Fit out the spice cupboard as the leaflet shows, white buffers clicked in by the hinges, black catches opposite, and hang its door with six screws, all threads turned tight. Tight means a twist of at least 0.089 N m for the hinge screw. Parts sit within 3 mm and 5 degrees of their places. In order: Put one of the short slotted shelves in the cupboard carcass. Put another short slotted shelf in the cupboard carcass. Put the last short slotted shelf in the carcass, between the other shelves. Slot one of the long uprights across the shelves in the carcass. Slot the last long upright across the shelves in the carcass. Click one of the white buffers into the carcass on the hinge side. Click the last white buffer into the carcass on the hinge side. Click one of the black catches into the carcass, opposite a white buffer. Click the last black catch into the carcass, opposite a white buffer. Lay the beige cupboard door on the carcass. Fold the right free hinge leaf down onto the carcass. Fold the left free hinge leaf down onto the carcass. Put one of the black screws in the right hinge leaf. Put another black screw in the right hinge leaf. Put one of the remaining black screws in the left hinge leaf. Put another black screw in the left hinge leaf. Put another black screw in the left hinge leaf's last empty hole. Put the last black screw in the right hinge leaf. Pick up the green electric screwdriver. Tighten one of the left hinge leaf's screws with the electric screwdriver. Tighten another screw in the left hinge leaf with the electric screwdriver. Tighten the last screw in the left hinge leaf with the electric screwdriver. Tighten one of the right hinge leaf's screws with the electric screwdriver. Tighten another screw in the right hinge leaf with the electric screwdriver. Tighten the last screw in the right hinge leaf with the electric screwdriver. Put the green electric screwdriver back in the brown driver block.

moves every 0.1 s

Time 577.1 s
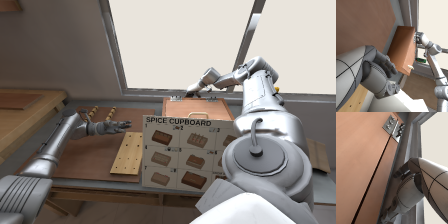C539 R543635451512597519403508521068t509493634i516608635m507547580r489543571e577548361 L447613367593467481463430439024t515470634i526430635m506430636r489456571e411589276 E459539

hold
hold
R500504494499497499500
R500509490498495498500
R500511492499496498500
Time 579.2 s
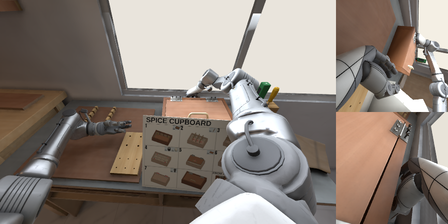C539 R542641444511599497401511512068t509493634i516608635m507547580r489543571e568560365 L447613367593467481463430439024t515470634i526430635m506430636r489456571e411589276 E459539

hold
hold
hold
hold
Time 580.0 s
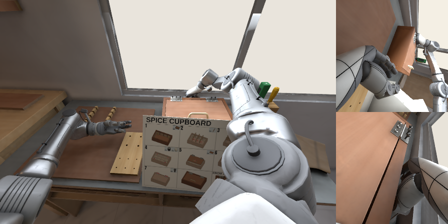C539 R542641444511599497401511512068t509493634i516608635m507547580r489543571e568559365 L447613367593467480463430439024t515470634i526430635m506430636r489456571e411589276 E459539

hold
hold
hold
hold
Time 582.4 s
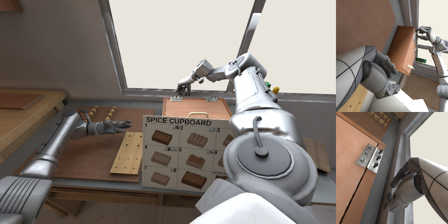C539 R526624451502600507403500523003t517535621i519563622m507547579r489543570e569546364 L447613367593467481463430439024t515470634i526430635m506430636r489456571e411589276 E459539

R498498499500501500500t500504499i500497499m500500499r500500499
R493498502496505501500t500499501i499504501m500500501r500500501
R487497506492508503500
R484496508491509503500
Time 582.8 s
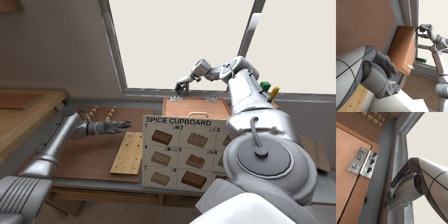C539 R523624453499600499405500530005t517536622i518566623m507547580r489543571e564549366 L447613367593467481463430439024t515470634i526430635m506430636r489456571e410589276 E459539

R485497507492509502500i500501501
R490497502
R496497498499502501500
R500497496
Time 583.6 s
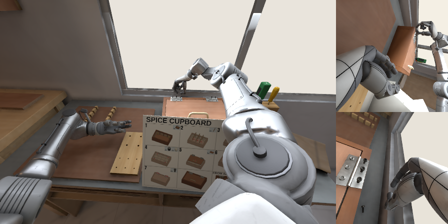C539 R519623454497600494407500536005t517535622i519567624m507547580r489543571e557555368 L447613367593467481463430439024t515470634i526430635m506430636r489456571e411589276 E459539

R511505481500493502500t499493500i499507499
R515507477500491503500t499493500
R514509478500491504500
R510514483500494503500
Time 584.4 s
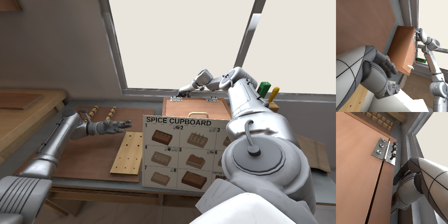C539 R526638444493600493403495522016t516528622i518574623m507547580r489543571e566559365 L447613367593467481463430439024t515470634i526430635m506430636r489456571e411589276 E459539

R500521495500500500500
R500511496
hold
hold
hold
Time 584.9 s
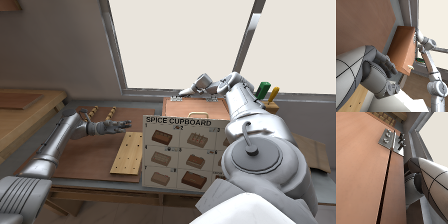C539 R526643444493600493403495523016t516528622i518574623m507547580r489543571e565563365 L447613367593467481463430439024t515470634i526430635m506430636r489456571e411589276 E459539

hold
R500500497
R501502495
R501502495
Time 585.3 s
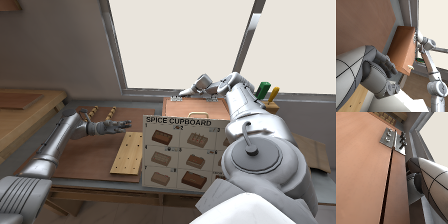C539 R526644443493600493403495523016t516528622i518574623m507547580r489543571e565563365 L447613367593467481463430439024t515470634i526430635m506430636r489456571e411589276 E459539

R501501496
R500501497
hold
hold
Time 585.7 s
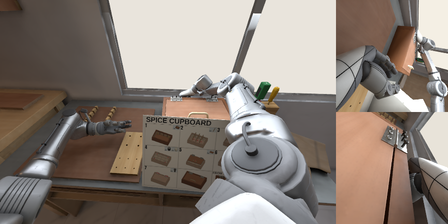C539 R526645443493600493403495523016t516528622i518574623m507547580r489543571e565564365 L447613367593467480463430439024t515470634i526430635m506430636r489456571e411589276 E459539

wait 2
Rt500503500i500498500
Rt501505500i501496501
hold
Rt501505500i501496500
Rt501505500i500495500
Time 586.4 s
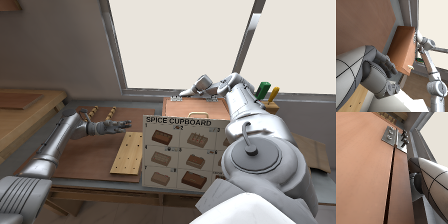C539 R526645443493600493403495523009t517533622i519570624m507547580r489543571e565564365 L447613367593467481463430439024t515470634i526430635m506430636r489456571e411589276 E459539

Ri500495500
Rt501505500i500495500
Rt501504500i501495500
Rt500502500i500498499
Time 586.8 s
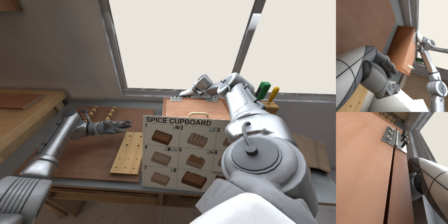C539 R526645443493600493403495523003t517537623i519565624m507547580r489543571e565564365 L447613367593467480463430439024t515470634i526430635m506430636r489456571e411589276 E459539

Rt500504498i500495497m500500497r500500498
Rt500505498i500496497r500500497
Rt501506498i501494498m500500496r500500497
Rt500502500i500498500m500500497r500500497
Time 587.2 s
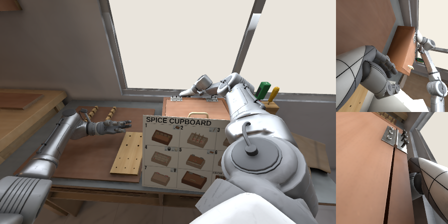C539 R526645443493600493403495523000t518540621i519562622m507547577r489543568e565564365 L447613367593467481463430439024t515470634i526430635m506430636r489456571e411589276 E459539

Rt499500500i500499500m500500497r500500497
Rt500501500i500499500m500500497r500501497
hold
hold
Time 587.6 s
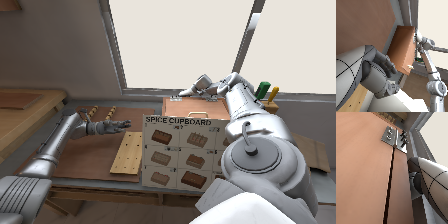C539 R526645443493600493403495523000t518541621i519561623m507547573r489544565e565564365 L447613367593467481463430439024t515470634i526430635m506430636r489456571e411589276 E459539

hold
Ri500498499m500500501
R499499498
hold
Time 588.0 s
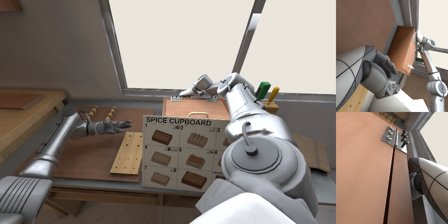C539 R526645443493600493403495523000t518541621i519561623m507547573r489544565e565564365 L447613367593467481463430439024t515470634i526430635m506430636r489456571e411589276 E459539

R500499499
Ri500499500
R500499499
hold
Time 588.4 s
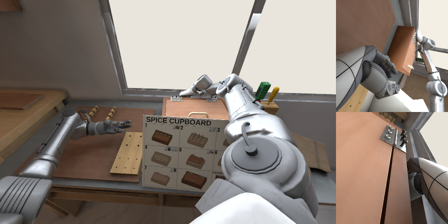C539 R526645444493600493403495523000t518541621i519561623m507547573r489544565e564565365 L447613367593467481463430439024t515470634i526430635m506430636r489456571e411589276 E459539

R500498498
hold
Ri500498499
hold
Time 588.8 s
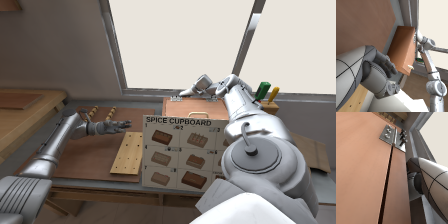C539 R526645444493600493403495523000t518541621i519561623m507547573r489544565e564566365 L447613367593467480463430439024t515470634i526430635m506430636r489456571e411589276 E459539

hold
R499497497
R499496497
R500496497
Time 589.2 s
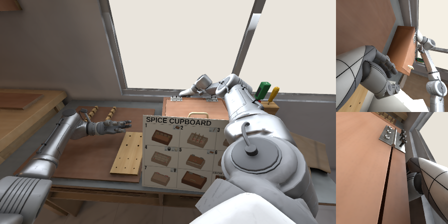C539 R526645444493600493403495523000t518541622i519560623m507547573r489544565e564565365 L447613367593467481463430439024t515470634i526430635m506430636r489456571e411589276 E459539

R500495497
R500494497
R500494497
hold
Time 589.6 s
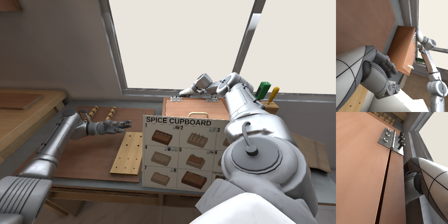C539 R526643444493600493403495523000t518541622i519560622m507547573r489544565e565564365 L447613367593467480463430439024t515470634i526430635m506430636r489456571e411589276 E459539

hold
hold
R500485498
R500472499
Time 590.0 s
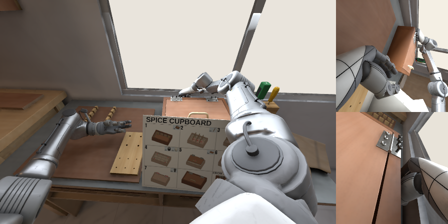C539 R526640444493600493403495523000t518541621i519559622m507547573r489544565e565562365 L447613367593467481463430439024t515470634i526430635m506430636r489456571e411589276 E459539

R500465500i500499500
R500467499t500501500
R500467498t500499501i500501502m499500507r500499507e500482500
R500466498t500502501i500498501e500480501
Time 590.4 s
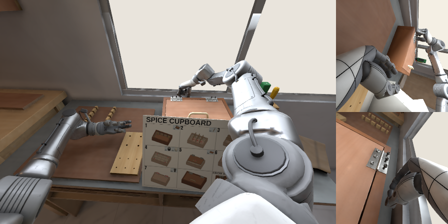C539 R526627445493600493403495523000t518541622i519560624m507547577r489543568e568553365 L447613367592467480463430439024t515470634i526430635m506430636r489456571e411589276 E459539

R500462496t500503501i500497501
R501461492500498499500t500504500i500495500
R504466483501495499500t500502499i500498499
R505479478502494499500t500505498i501494497m500500497r500500497
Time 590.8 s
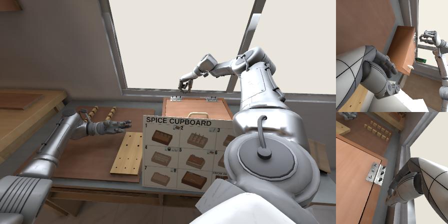C539 R527613441495600494402496518000t519544622i519557624m506547580r489543572e573541363 L447613367592467480462430439024t515470634i526430635m506430636r489456571e411589276 E459539

R504491485t501504499i501496498
Rm500500496r500500497
Rm500500497r500500497
R499499499500500500500
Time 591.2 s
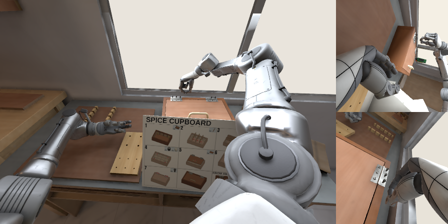C539 R527612439495600495401496517000t519544623i520557624m507547575r489543567e576538361 L447613367593467481463430439024t515470634i526430635m506430636r489456571e411589276 E459539

R500499505t500500499i500500499
R501500514t499492500i499508500m500500502r500500502
R500504521500502500500t498485500i498516500r500500504
R497509523500504499500t498485500i498516500m500501504r500500505
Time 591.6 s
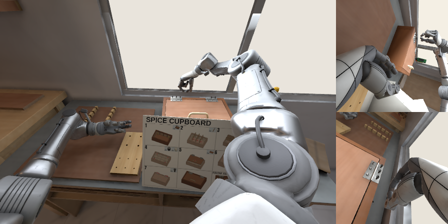C539 R528614446495600495402496518007t517535622i519568624m507547577r489543569e570544364 L447613367593467481463430439024t515470634i526430635m506430636r489456571e411589276 E459539

R494513519500507498500m500500502r500500503
R492516512499510498500m500500502
R493516507499512498500i499500500m500500502
R493515505500511498500i500499500
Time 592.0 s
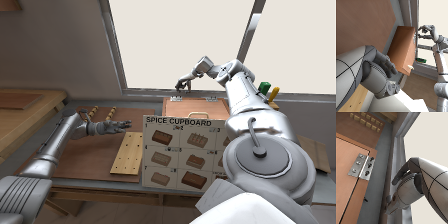C539 R525621452497600493405499532017t516528622i517574624m507547580r489543571e562552366 L447613367593467481463430439024t515470634i526430635m506430636r489456571e411589276 E459539

R495511502500508498500m500500501
hold
hold
R500497497
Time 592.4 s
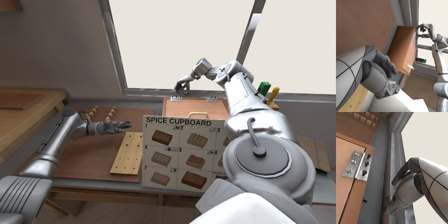C539 R524623453498600493407500536016t516528622i518574624m507547580r489543571e562553367 L447613367593467481463430439024t515470634i526430635m506430636r489456571e411589276 E459539

hold
hold
R501503489500496500500i500499500
R503508482500492500500t500504500i500496500
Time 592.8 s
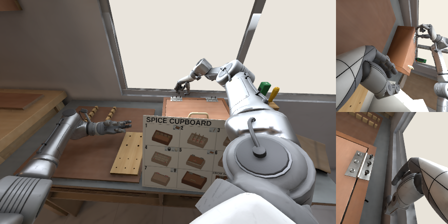C539 R524624451498600493406500533016t516528622i518573624m507547580r489543571e562553366 L447613367593467480463430439024t515470634i526430635m506430636r489456571e411589276 E459539

R504511478500490500500t501505500i501495500
R503513480500490500500i501495500
R502516485500493500500t500501500i500499500
R501521490t501507498i501492497m500500498r500500498
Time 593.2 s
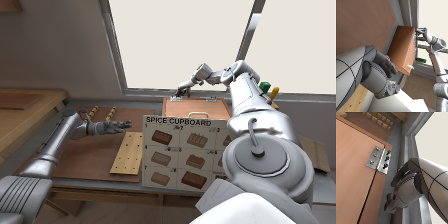C539 R526631445499600493402500522010t517532622i518569624m507547580r489543571e566553366 L447613367593467481463430439024t515470634i526430635m506430636r489456571e411589276 E459539

R500525493500499500500t500501500i500498500m500500501r500500499
R500526494t500504499i500496499m500500499
R500523495t500499501i499502501m500500501r500500501
R500519496
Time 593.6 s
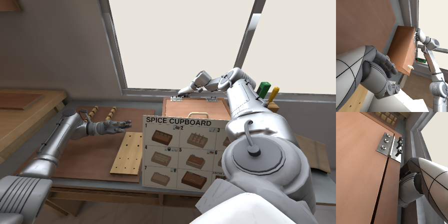C539 R525642443499600493402500521005t517536622i518566623m507547580r489543571e565559365 L447613367593467481463430439024t515470634i526430635m506430636r489456571e411589276 E459539

R500510497
R500502497
hold
hold
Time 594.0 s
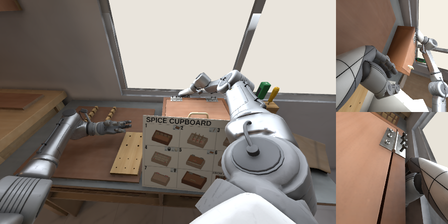C539 R526643443499600493402500521006t517535622i518567623m507547580r489543571e565562365 L447613367593467480463430439024t515470634i526430635m506430636r489456571e411589276 E459539

hold
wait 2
R500501497
R501503496
R501503496
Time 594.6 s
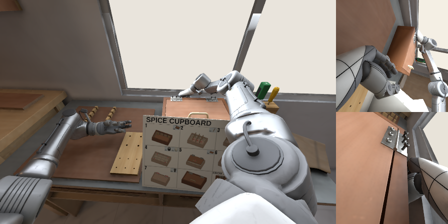C539 R526645443499600493402500521006t517535622i518567623m507547580r489543571e565562365 L447613367593467480463430439024t515470634i526430635m506430636r489456571e411589276 E459539

R500502497
hold
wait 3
Rt500501500i500499500
Rt501504500i501496500
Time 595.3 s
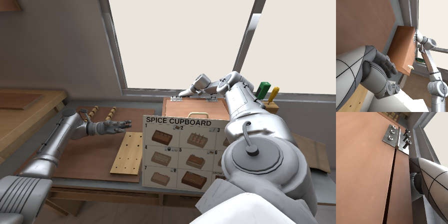C539 R526645443499600493402500521006t517535622i518567623m507547580r489543571e565563365 L447613367593467480463430439024t515470634i526430635m506430636r489456571e411589276 E459539

hold
Rt501505500i501496500
Rt501504500i500496500
Rt501504500i500496500
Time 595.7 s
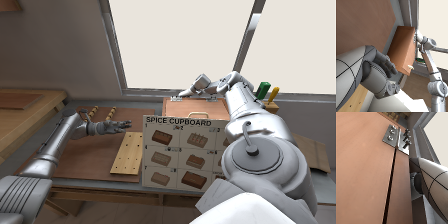C539 R526645443499600493402500521000t518540622i519562624m507547580r489543571e565563365 L447613367593467481463430439024t515470634i526430635m506430636r489456571e411589276 E459539

Rt501504500i500496500
Rt500504500i500495500
Rt500501500i500498500
Rt500503499i500497499m500500499r500500499
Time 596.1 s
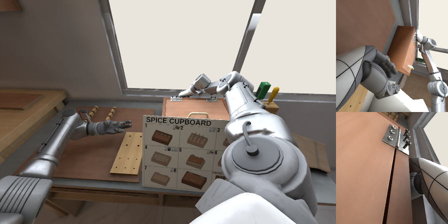C539 R526645443499600493402500522000t518544622i519558624m507547580r489543571e565563365 L447613367593467480463430439024t515470634i526430635m506430636r489456571e411589276 E459539

Rt501504498i501496497m500500497r500500497
Ri501496498m500500496
Rr500500497
Rt500504499m500500497r500500497
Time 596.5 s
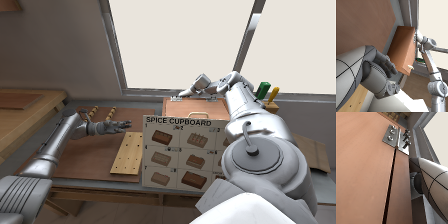C539 R526645443499600493402500522000t519544622i520558624m507547576r489543568e565563365 L447613367593467481463430439024t515470634i526430635m506430636r489456571e411589276 E459539

Rt500504499m500500497r500500497
Rm500500497r500500497
Rt500505499m500500497r500501498
Rm500500497r500501498
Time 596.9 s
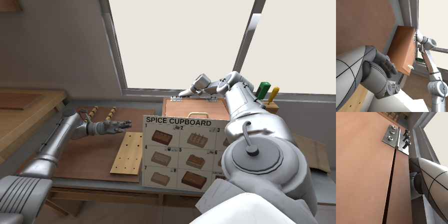C539 R526645443499600493402500522000t519544622i520558624m507547573r489544564e565563365 L447613367593467480463430439024t515470634i526430635m506430636r489456571e411589276 E459539

Rt500505498i500495498m500501498
Rm500501498r500501498
hold
Rr500501499
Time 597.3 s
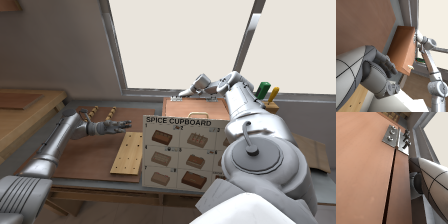C539 R526645443499600493402500521000t519544622i519558624m507548570r489545562e565563365 L447613367593467480463430439024t515470634i526430635m506430636r489456571e411589276 E459539

R500499498
R500499499501500499500
R500499500502500499500
R500499501
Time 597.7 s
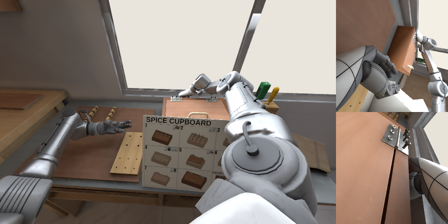C539 R526645444499600494402501521000t519545622i519558624m507548570r489546562e564563365 L447613367593467480463430439024t515470634i526430635m506430636r489456571e411589276 E459539

R500499501502500500500
R499499500503500500500
R500499500503500499500
R500498500503500499500
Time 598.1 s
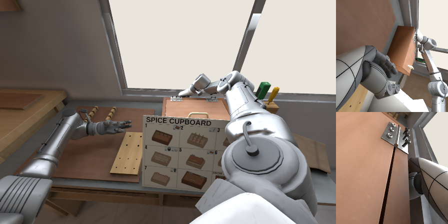C539 R526646445500600497402500521000t519545622i519557624m507548570r489546562e565562365 L447613367593467480463430439024t515470634i526430635m506430636r489456571e411589276 E459539

R499498500t500504499i501496498
R499498500502500500500t500503500i500497499m500500501r500500501
Rt500503499m500500502r500499502
Rm500499503r500499502
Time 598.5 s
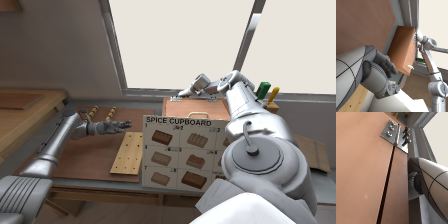C539 R526646446500600500402500521000t519545623i519557624m507548571r489545563e565562365 L447613367593467480463430439024t515470634i526430635m506430636r489456571e411589276 E459539

Rt501504498i501496498
Rm500500501
Rt500505498i501495497m500501499
Rr500501499
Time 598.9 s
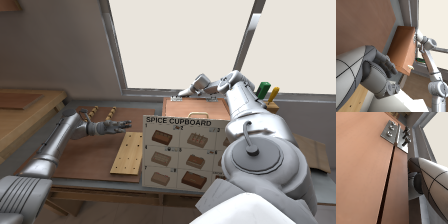C539 R526646446500600500402500521000t519545622i520557624m507547572r489545564e565562365 L447613367593467481463430439024t515470634i526430635m506430636r489456571e411589276 E459539

Rt500503499i500497498
Ri500497499
Rt500499499i500501499m500500502r500499502
Rt499493500i500506500m500499505r500499505
Rt498490500i499509500m499500505r500499506
Ri499509501m499502504r500499506
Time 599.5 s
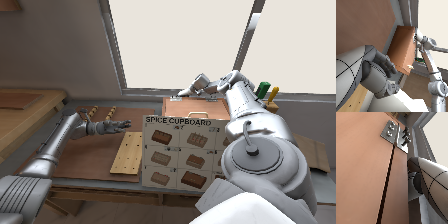C539 R526646446500600500402500521000t518539622i519563624m507547576r489544568e565562365 L447613367593467481463430439024t515470634i526430635m506430636r489456571e411589276 E459539

Rt499495500i499505500m500500502
Rm500500502
hold
Rm500500502
hold
R500497498m500499501
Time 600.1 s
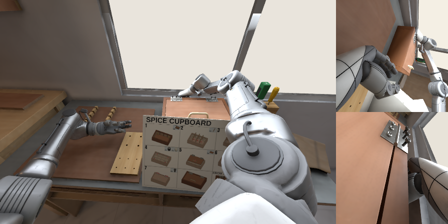C539 R526646446500600500402500521007t517534622i518568624m507548579r489544571e565562365 L447613367593467481463430439024t515470634i526430635m506430636r489456571e411589276 E459539

Rm500499501
R500497498
R500496497
R500493497
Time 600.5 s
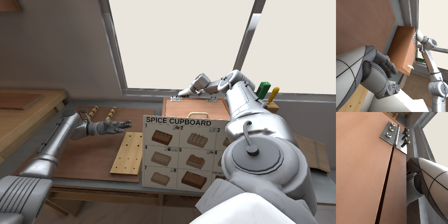C539 R526645446500600500402500521007t517534622i518568624m507547580r489544571e565561365 L447613367593467481463430439024t515470634i526430635m506430636r489456571e411589276 E459539

R500484497
R500475497
R500469497e501481502
R500469498499501500500
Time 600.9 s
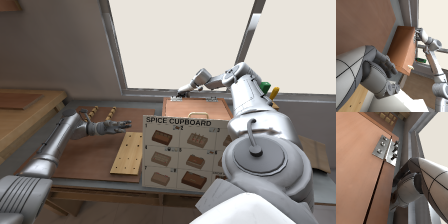C539 R526635446500600500402500521007t517534622i518568624m507547580r489544571e568555365 L447613367593467480463430439024t515470634i526430635m506430636r489456571e411589276 E459539

R499471502498502500500
R498475508498504501500
R497479512497506501500
R498483513497506501500
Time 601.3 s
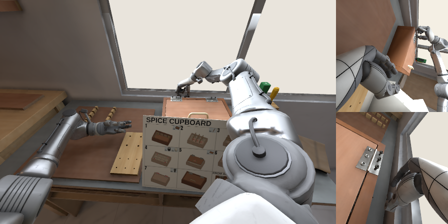C539 R525626450499600496404500528007t517534622i518568624m507547580r489544571e565552366 L447613367593467481463430439024t515470634i526430635m506430636r489456571e411589276 E459539

R498489507498504501500
hold
R500498497
hold
